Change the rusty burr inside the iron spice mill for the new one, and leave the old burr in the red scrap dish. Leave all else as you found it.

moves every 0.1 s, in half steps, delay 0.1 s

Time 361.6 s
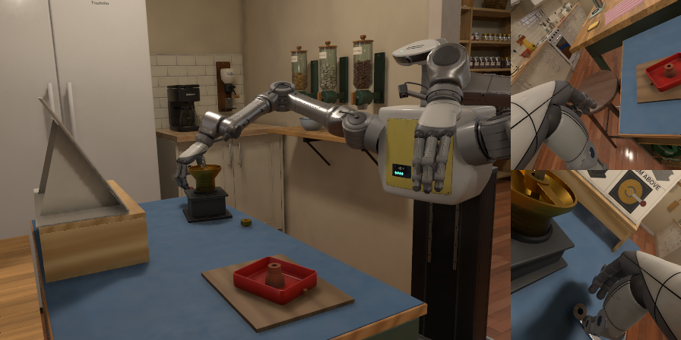C512 R444584622500600501420500440035t514525634i525576636m507576636r489544571e530512694 L580548452500600500550500587104t509510633i525388635m506387635r489387631e674519441

hold
hold
R502512499500494500500
R502528499500490500500
R502540499500492500500
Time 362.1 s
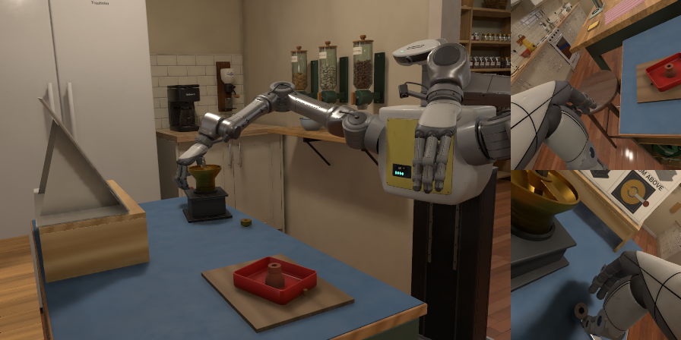C512 R444586622500600501422500437035t514525634i525576636m507576636r489544571e529512693 L580548452500600500550500587104t509510633i525388635m506387635r489387631e674519441

R502542499
R502536499
R504526501
R504512501
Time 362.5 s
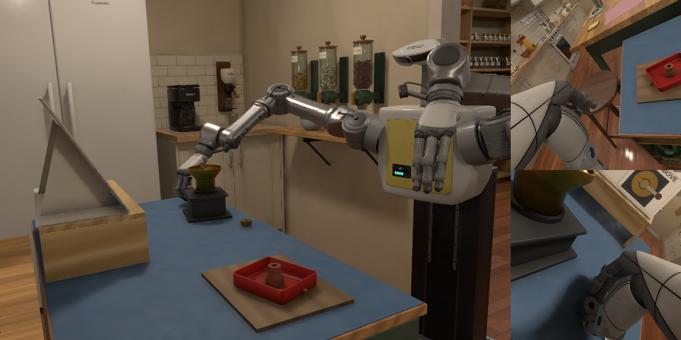C512 R444595622500600501424501435035t514525634i525576636m507576636r489544571e527515692 L580548452500600500550500587104t509510633i525388635m506387635r489387631e674519441

R502500499
hold
Rt500501500i500498500m500498500
Rt501504501i500494500m500494500
Rt501508501i500491500m500491500
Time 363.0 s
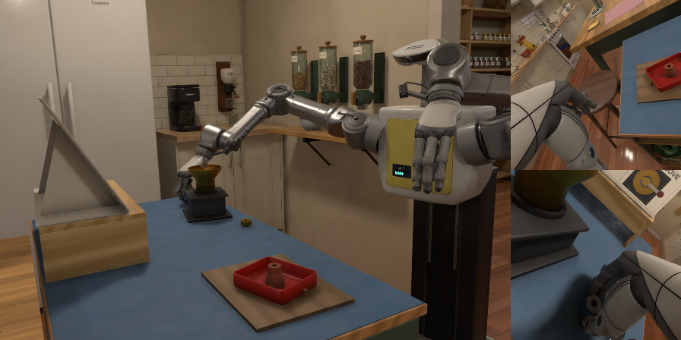C512 R444596622500600501424500435033t515526634i525575636m507575636r489544571e527515692 L580548452500600500550500587104t509510633i525388635m506387635r489387631e674519441

Rt502510500i500494500m500494500
Rt501505500i500494500m500494500
Rt500505499i500497499m500497499
Rt501512496i499493498m499494497r500500498
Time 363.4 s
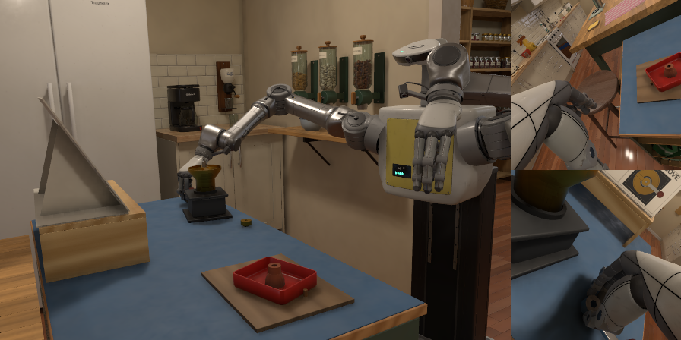C512 R444596622500600501424500435021t515531635i526568636m507568636r489544571e527515692 L580548452500600500550500587104t509510633i525388635m506387635r489387631e674519441

Rt502522492i498490496m499491495r500500497
Rt502523492i498489496m499491496r500500497
Rt502522493i498487496m500491497r500500497
Rt502521493i498486496r500500497
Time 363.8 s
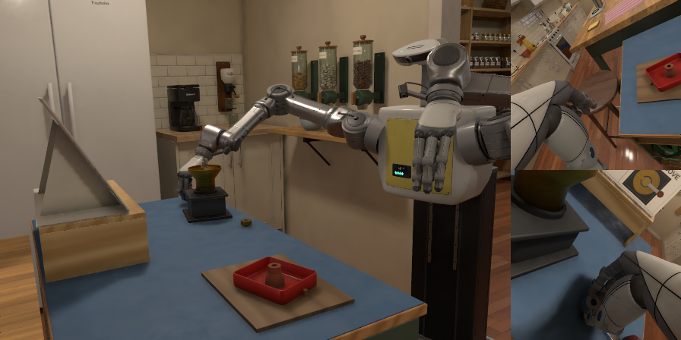C512 R444596622500600501424500435017t516535634i526569636m506565634r489544568e527515692 L580548452500600500550500587104t509510633i525388635m506387635r489387631e674519441

R502492501t501521493r500500497
R502484501t501521493r500501497
R502472499t501521493r500501497
R502464499t501521492r500501497
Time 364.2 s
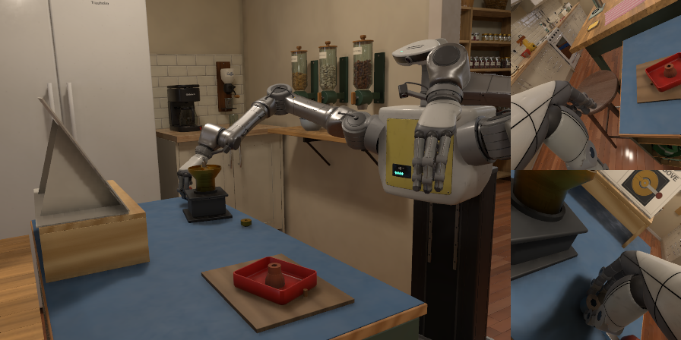C512 R444594622500600501424500435016t516534634i526568636m507565635r489544564e527515692 L580548452500600500550500587104t509510633i525388635m506387635r489387631e674519441

R504462501t501521492r500501497
R502464501t501521492
R502476499t501521493i497486495r500501498
Rt501521493r500501499
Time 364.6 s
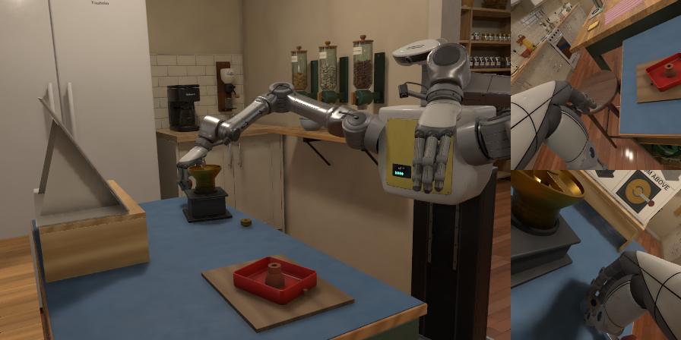C512 R444587622500600500424500435016t516534634i526568636m507565635r489546561e529513693 L580548452500600500550500587104t509510633i525388635m506387635r489387631e674519441

Rt501521493
Rt501521493m500493497
R502494501t501521493
R504478499t501521493
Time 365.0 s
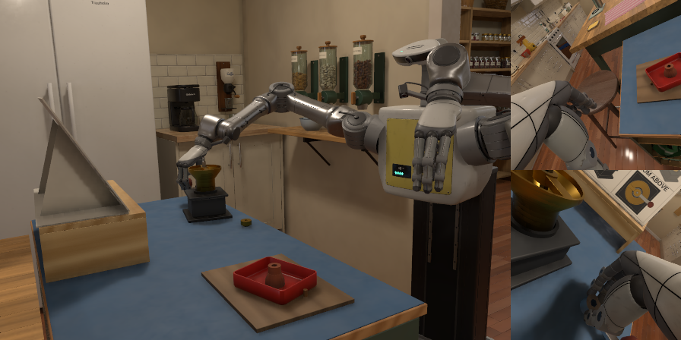C512 R444587622500600501424500435016t516534634i526568636m507565635r489547560e529513693 L580548452500600500550500587104t509510633i525388635m506387635r489387631e674519441

R506456495t501521493
R508432486501502502500t501521493
R514416475503502505500t501521493
R519408460503502505500t501521493
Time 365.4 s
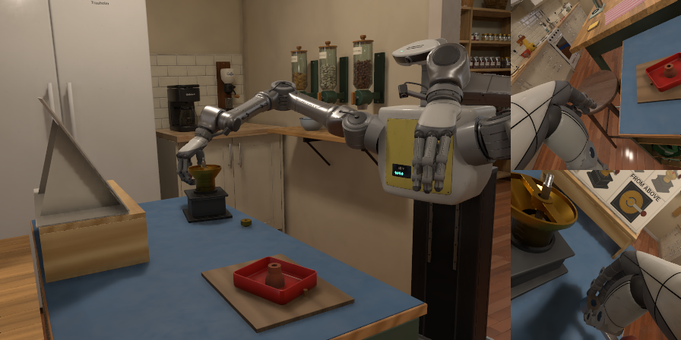C512 R445576620499600501423500436016t516534634i526568635m507565635r489547560e530511694 L580548452500600500550500587104t509510633i525388635m506387635r489387631e674519441

R523410451503502503500t501521493
R525414445503502503500t501521493
R526418441503502505500t500521493
R531428432t500521493e467504471
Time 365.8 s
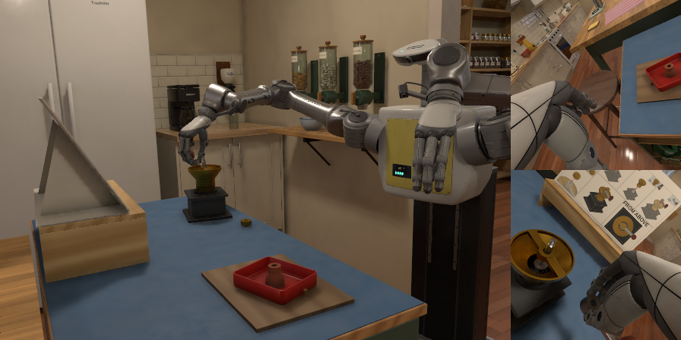C512 R449558609496600503422499437016t516534634i526568635m507565635r489547560e529510692 L580548452500600500550500587104t509510633i525388635m506387635r489387631e674519441

R536440423503502503500t500521493e461502463
R536458417503502505500t500521493e456506458
R536474417t500521493
R530488434501500502500t500521493
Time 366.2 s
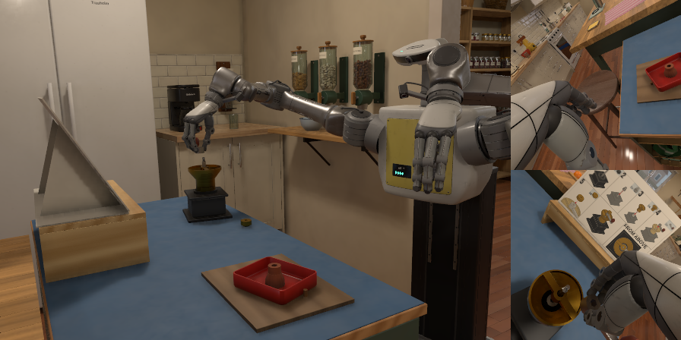C512 R456547593493600505421497438016t516534634i526568635m507565635r489547560e522511686 L580548452500600500550500587104t509510633i525388635m506387635r489387631e674519441

R522494454t500521493
R513496479t500521493
R506498494t500521493
R504498501500500500500t500521493
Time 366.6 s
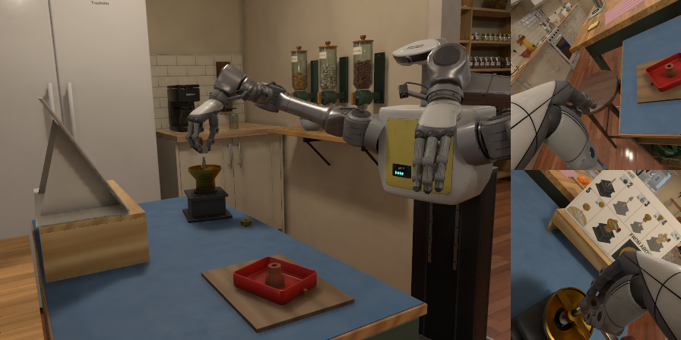C512 R460546584492600505421497439016t516534634i526568635m507565635r489547560e516513680 L580548452500600500550500587104t509510633i525388635m506387635r489387631e674519441

Rt500521493
R502498501t500521493
R500502500502502501500t500521493
R500506500504502501500t500521493
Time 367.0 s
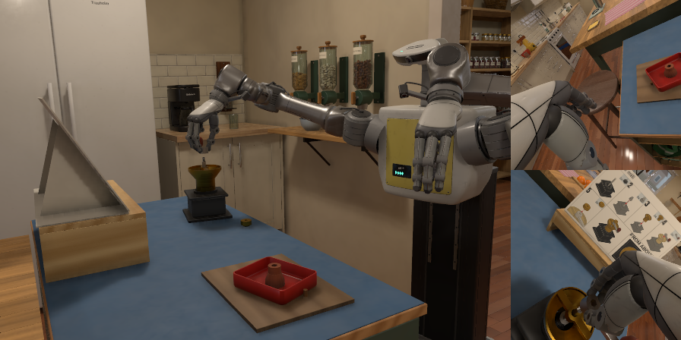C512 R460546584492600505421497439016t516534634i526568635m507565635r489547560e516513680 L580548452500600500550500587104t509510633i525388635m506387635r489387631e674519441

R502508501t500521493
R502508501t499521493
R502508501t499521493
R502508501t499521493
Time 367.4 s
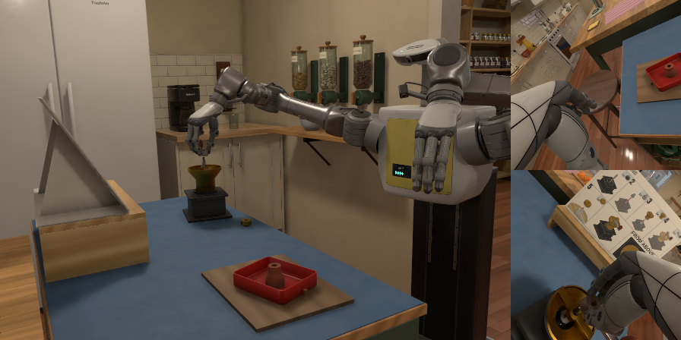C512 R459549584492599507421498439017t516534634i526568635m507565635r489547560e516513679 L580548452500600500550500587104t509510633i525388635m506387635r489387631e674519441

R502508501t499521493
R502508501500502500500t499521493
R502508501t499521493
R502508501t499521493
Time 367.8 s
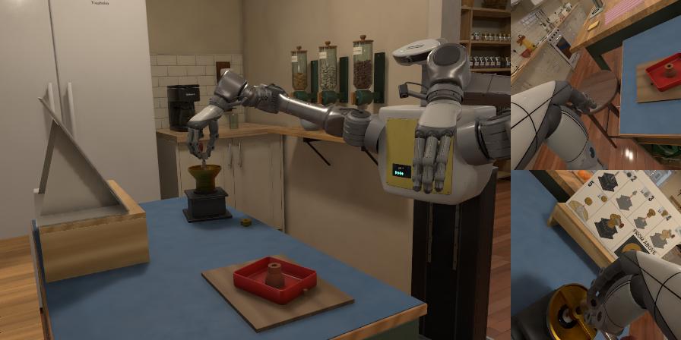C512 R459551584492599507420498440017t516534634i526568635m507565635r489547560e516514679 L580548452500600500550500587104t509510633i525388635m506387635r489387631e674519441

R504508501t499521493
R504508501t499521493
R502508501t499521493
R502510501t499521493
